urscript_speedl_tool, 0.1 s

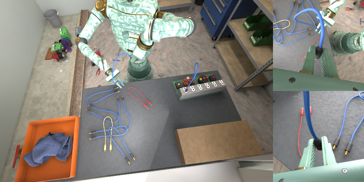R -182 911 512, 59 59 -55, -68 0 -73, 14. L -54 532 456, -44 89 15, 33 0 94, 14. Base. Camera 1028, -6 89 45, 100 7 0

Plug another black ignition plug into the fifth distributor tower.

speedl(in_tool([0.169, 0.012, -0.149, -0.04, 0.06, 0.03]), a=5) # right
rq_move(254) # right
speedl(in_tool([-0.081, -0.011, 0.115, 0.07, 0.32, -0.12]), a=5) # left
rq_move(254) # left
set_base([0.000, 0.000, 0.00])
